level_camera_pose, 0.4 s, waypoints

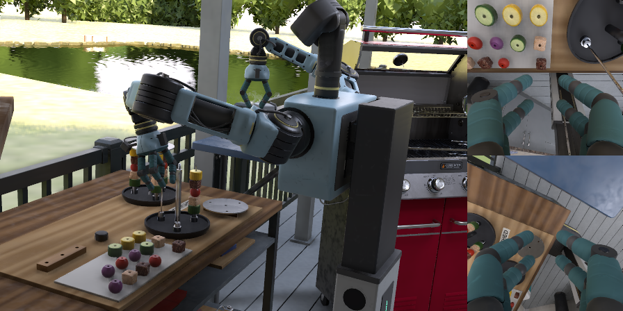R 91 300 1992, 0 100 0, 100 0 -2, 27, tips 19 -22 131, 19 22 131, -19 22 131, -19 -22 131. L -163 445 1483, 32 94 -15, 43 0 90, 31, tips 19 24 131, 19 -23 131, -19 -23 131, -19 24 131. Base. Camera 639, 1 24 97, 100 -6 0
R523575748500600500600500498027t500500500i500500500m500500500r500500500 L459611621532594485543500590031t500500500i500500500m500500500r500500500 B500500500

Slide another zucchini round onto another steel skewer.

L452638605531594485543500590031t500500501
